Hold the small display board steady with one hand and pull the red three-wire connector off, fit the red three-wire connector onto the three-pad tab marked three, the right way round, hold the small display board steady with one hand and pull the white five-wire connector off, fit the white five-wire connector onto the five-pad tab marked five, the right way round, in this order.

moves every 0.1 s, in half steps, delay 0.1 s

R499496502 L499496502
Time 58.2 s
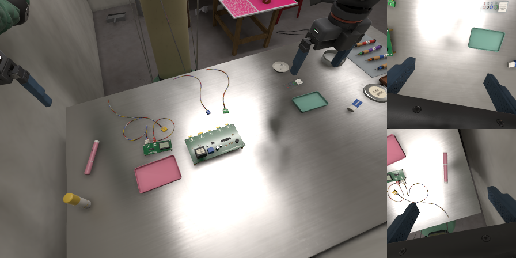C558 R405581319500600500403500478110e348573422 L581595359500600500597500522110e624550479

R503502503 L499496502
R521518508498500501500
R547546517493502502500
R578574527489502501500
R599594539485502500500
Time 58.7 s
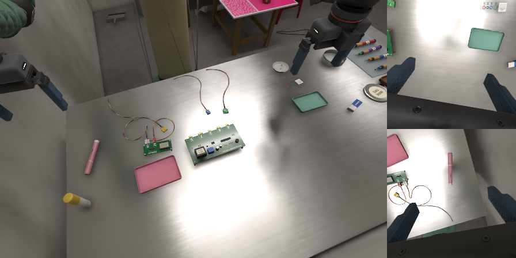C558 R415591322499600496402498479110e352579426 L581595359500600500597500522110e624550479

R619606552484500500500e563570544
R626606562482500497500e567572553
R627596569481500495500e564566554
R620582571481500493500e558560555
R598560561486500492500e550546546
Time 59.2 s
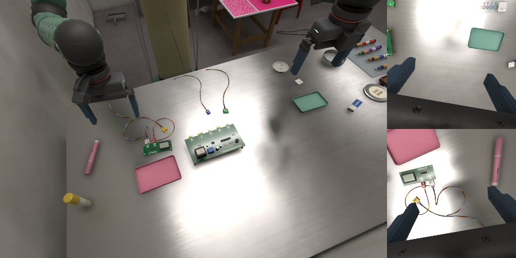C558 R449618338501598480402497479110e366597441 L581595359500600500598500522110e624550478

R572540548490500491500e539532533
R540522529493500494500e525518517
Re515506504
R499498502
R498496499
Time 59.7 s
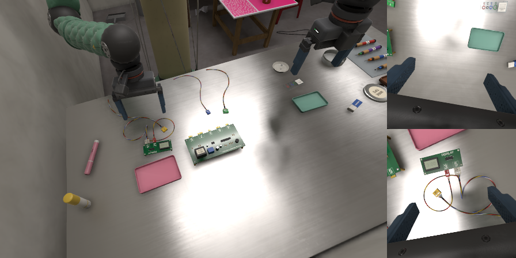C558 R459624345505597475402500480110e371602447 L581595359500600500597500522110e624550478

hold
hold
hold
R497494503
R495494503
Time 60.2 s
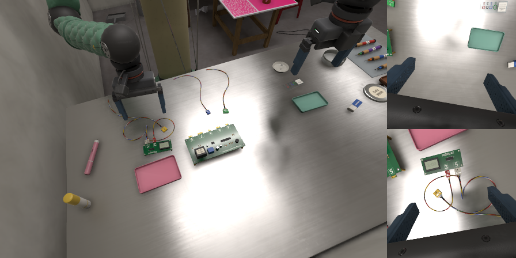C558 R459624345505597475402500480110e371602447 L581595359500600500598500522110e624550478

hold
hold
hold
R498498501 L482504499501492502500
R500502500500500500496 L464512495503484505494
R501504498 L443522489504478507500
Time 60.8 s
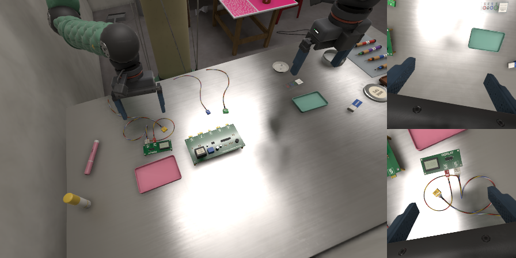C558 R459624345505597475402500480110e371602447 L577597358498600501596502528110e622552477

R499504498500500500492 L429528485506472510490
R499506498 L422532483508468510500
R501508496500500500496 L420532483508466510495
R501508496 L420530483507466512500
R501506496501498498496 L422530483507466512496
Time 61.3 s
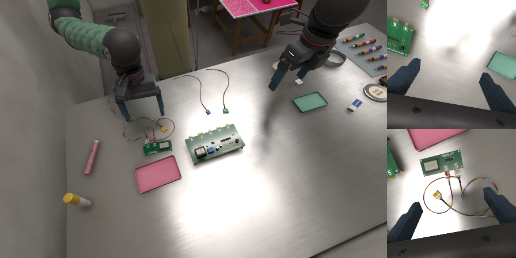C558 R460627343505597475402500480098e372602447 L560605354488599505585507552095e609562469

R501508496 L422530483507466512500
R502510494500500500494 L420532483507466512496e440532468
R502512494 L422532483506466510500
R503514495498500499494 L422532482506466510496
R503514495 L420530481507468512500
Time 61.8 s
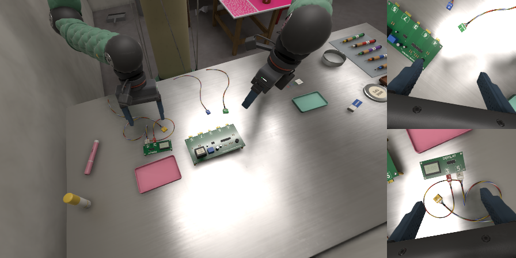C558 R461630341505597475402500479082e373602447 L539614349476597507563511577083e594572464

R502514494500500500495 L420530481507466512495
R502512492 L422530482505466512500
R503510495500500500496 L424530482505468512496
R503510495 L424530482507466512500
R503510497 L424532482508466510496e437524481
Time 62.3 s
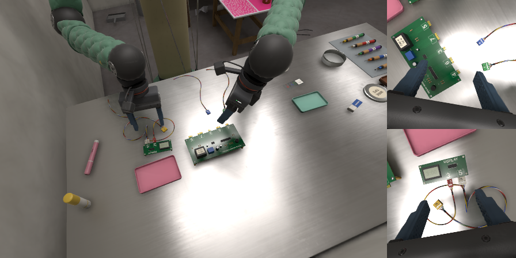C558 R461634339505597475402500479073e375602446 L517623343463593503534510593074e578581461

R503510497 L421530479505466512500e437522481
R502508499500500500497 L423530480505466512496
R502506501 L424532482507466512500
R501506502 L424532482507466512496
R499504502 L428528481506468510500
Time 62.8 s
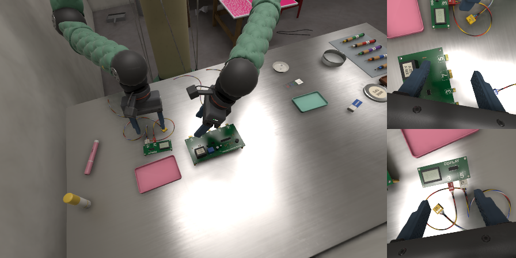C558 R462637338505597475402500479070e376603446 L496633337453588497502505600062e562588459

R499504502 L430528482506470510500
R501502502 L448520486504476507500
R501502502 L467512491501484504500
L484504498499492504500
L496498501499496502497
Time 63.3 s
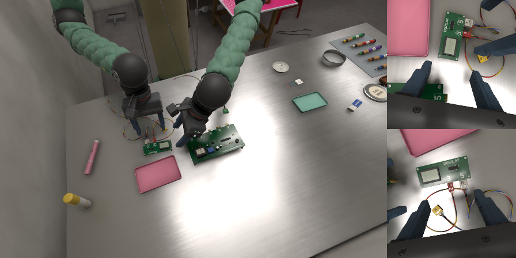C558 R462639338506597475402500479070e376603446 L482639333448585489480500598062e551592459

L501496502500498500497
hold
hold
hold
hold
hold
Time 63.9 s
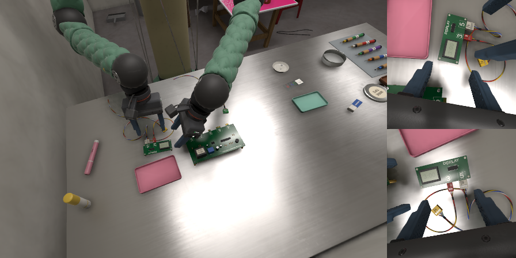C558 R462639338506597475402500479070e376603446 L482639332448585489479500598059e551592459

R505496503 L503494505
L503492505
L503494503
hold
R502498501
R502498501500500500460 L499498502500500500491
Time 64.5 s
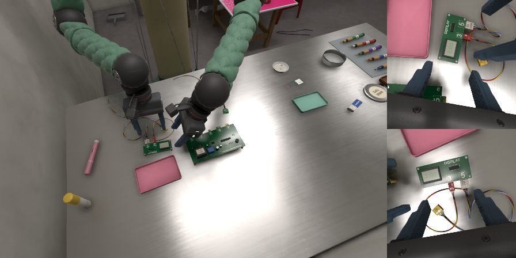C558 R462639338506597475402500479070e376603446 L482639333448585489479500598059e551592459

R502502499500500500460 L486504496
R502506492498500499460 L472514490
R503514488498500499460 L464522486e463484468
R503520488500500500468 L466528487
R502520494 L475526491
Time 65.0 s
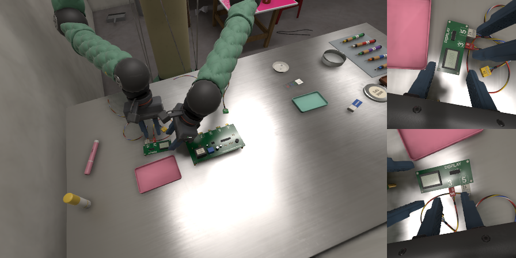C558 R463643336506597475402500479014e378603446 L475644330448585489479500598050e546591456

R502514501 L488522499
R501504502 L499510502
R501498502
L501496502
hold
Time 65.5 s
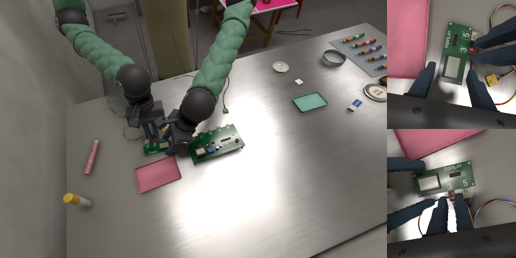C558 R463645335506597475402500479013e378603446 L473648329448585489479500598050e543591455

L501498502500502500478
hold
hold
L501494502
hold
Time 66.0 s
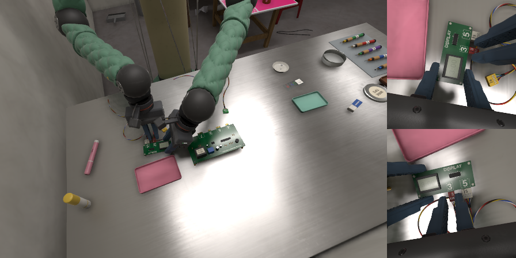C558 R463645335506597475402500479013e378603446 L473648329448585490480500598039e543591455

L501496502
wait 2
R499504502
R499512502
R501514502
R501512502
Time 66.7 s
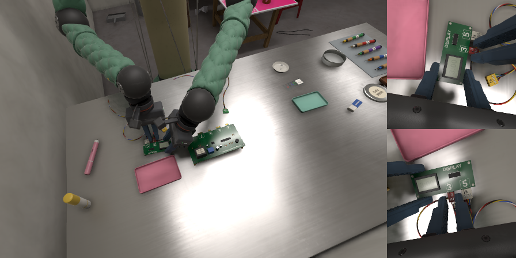C558 R463647335506597475402500479013e378604446 L473648329448585490480500598039e543591455

R501506502
hold
hold
R501498502500500500487
hold
hold
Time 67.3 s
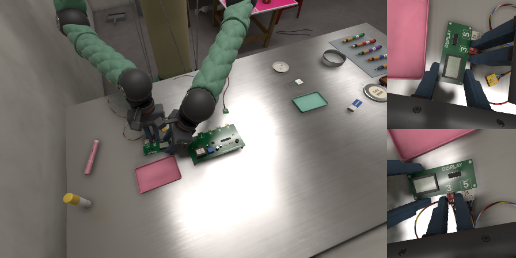C558 R463649335506597475402500479012e379604447 L473648329448585490480500598039e543591455

hold
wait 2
R500496506
R499496510
R500496515
R499496518
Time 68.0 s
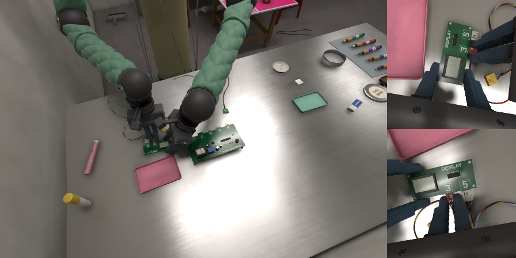C558 R462649336506597475402500479010e378604447 L473648330448585491481499598039e543591455

R498496522
R497494520 L500496500498498501510
R496484514 L501496502500498500506
R497474510
R500468508
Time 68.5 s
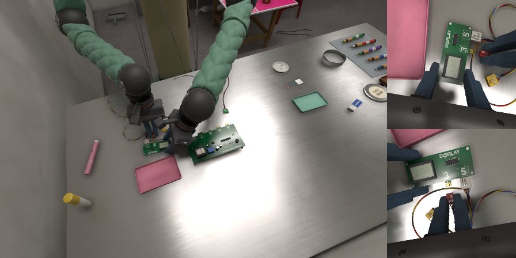C558 R462647340506597475402500479010e376605450 L473648329448585489479500598045e543591455

R500466508
R502466509
R504464509 L503494503
R513460514 L509476504
R527458515500498500500 L519454505
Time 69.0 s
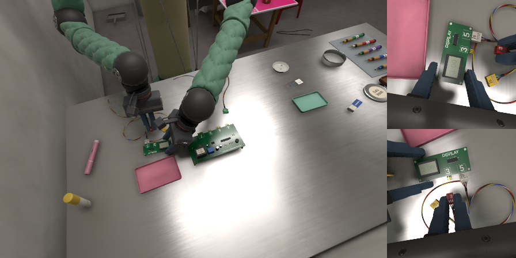C558 R462637342506597475402501479010e375604449 L474646329449585489479499598045e544591455

R555472519500496500500 L534432505
R582486519499494502500e556496475 L550420507499500502505
R594498521499494502500e564496476 L565424503
R596502519500494500500 L583432499
R598506520500494500500 L589438499
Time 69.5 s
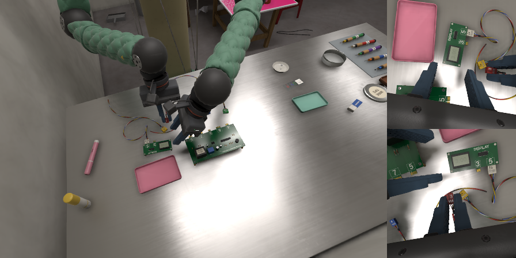C558 R480634347506597475403500475010e388604445 L486629330448585489479500598050e556589457

R598504520500494500500 L592442497e551470489
R590506520500494500500 L590446497e549468486
R582502518501494498500 L590446497
R566502515 L588446496
R541500511498498499500 L580450496
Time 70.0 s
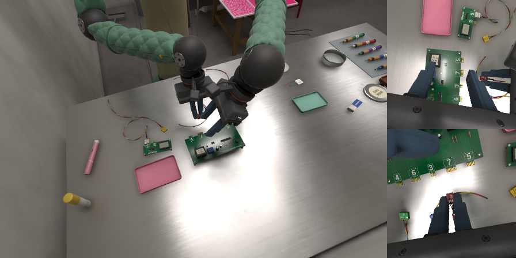C558 R505636351508597476405500470010e405604443 L512615328448585489479500598050e571583457

R519498507 L561460497
L539472500
L516484502
R498498501
hold
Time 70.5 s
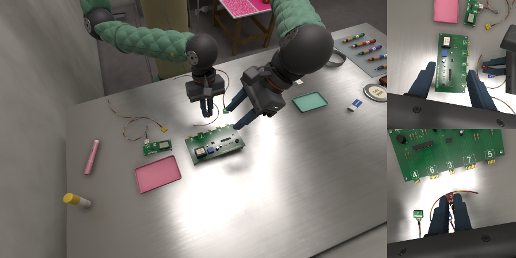C558 R509637352508597476405500469010e407604443 L524607328448585489479500598050e576580457

hold
hold
R498496501 L498498501
R496496501
R494496500 L498496501
hold
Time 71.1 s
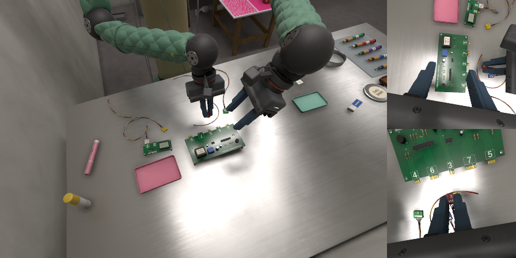C558 R509637352508597476405500469010e406604443 L524607328448585489479500598050e576580457

hold
hold
R496506491500498500500
R496516482500496500500
R496524476500496500500
R498528477500496500500
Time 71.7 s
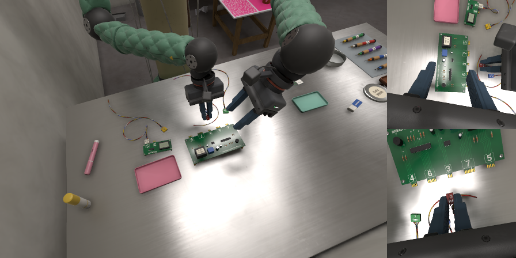C558 R509640348508597476406500467010e407603442 L524607328448585489479500598050e576580457

R498526483
R500520492
R499510498
hold
hold
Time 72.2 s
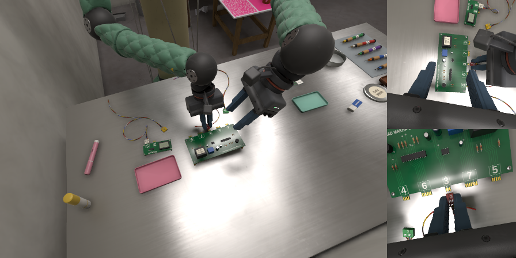C558 R509645346508597476406500466010e408603441 L524607328448585489479500598050e576580458

hold
hold
R500496500
R501496496
R502496492
R502496492
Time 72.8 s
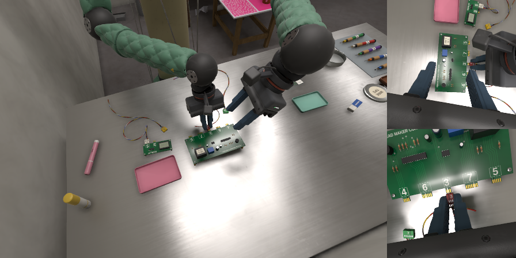C558 R509645345508597476406500466010e409602440 L524607328448585489479500598050e576580457

R502496492
R503496490
R503496488
R501496488
R500496494
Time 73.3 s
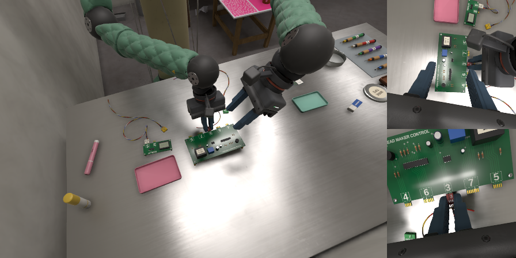C558 R510645343508597477406500466010e410601439 L524607328448585489479500598050e576580457

hold
hold
R498496499
R498496501
hold
hold
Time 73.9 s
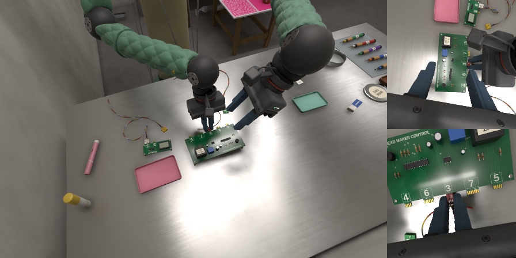C558 R510645343508597476406500466010e410601440 L524608327448585489479500598050e576580457

hold
R498496501499500498510
R498496501501500498509
R498496501500500500500
hold
R498486501
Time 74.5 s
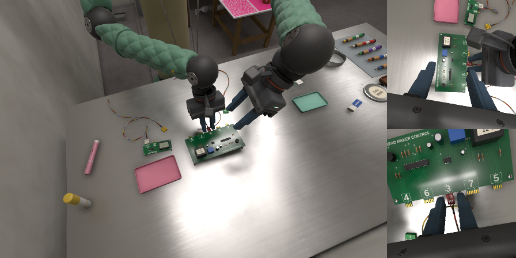C558 R510645343509597476406500466019e410602440 L524607328448585489479500598050e576580457

R498462501
R484444500 L487504503
R456440495500502500500e475488479 L472516503
R426454489500506500500 L451530506
R403480483500508500500 L430542506
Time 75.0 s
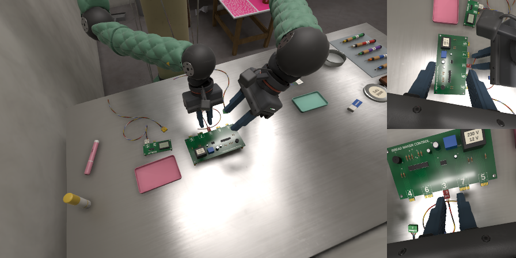C558 R504634342508597476406500467019e402601438 L520610328448585489479500598050e573582458

R395498483500508500500 L418552505
R391502484500508500500 L418556505e450512487
R391504484500508500500 L417558509
R391502482500508500500 L419558510
R398504486500508500500 L419556508
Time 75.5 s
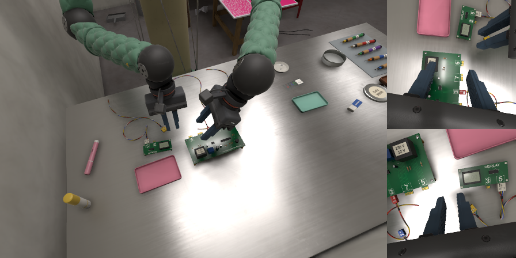C558 R475634337507597475403500474019e383602442 L499626329448585489479499598050e560588458

R403508485500508500500 L424554507
R424522488500506500500 L432546507
R462532496 L451534506
R494528500 L474516504498500499500
R501514502
